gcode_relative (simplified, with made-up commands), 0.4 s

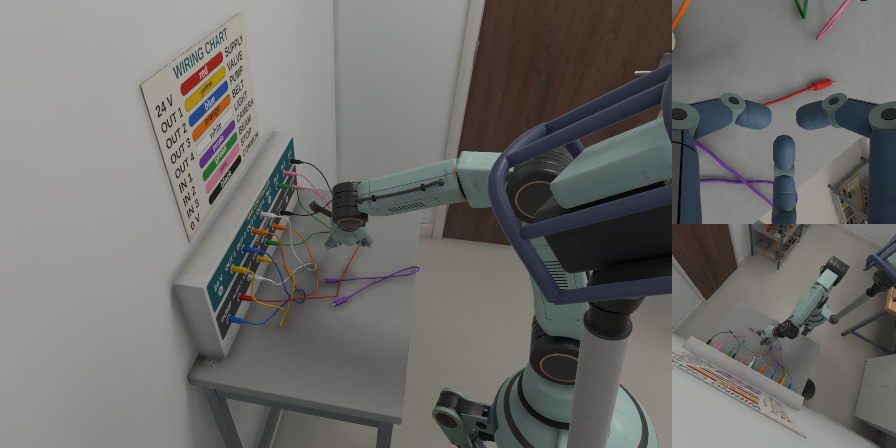R 490 -93 86, 25 -49 -83, -57 -77 29, 22, tips 0 -19 132, 16 9 132, -16 9 133. Base. Camera 131 664 829, 35 -68 -64, -89 -45 -2

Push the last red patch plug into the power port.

G91 G1 X-1.8 Y-60.9 Z-16.2 A9.1 B2.7 C-19.9 S22.2
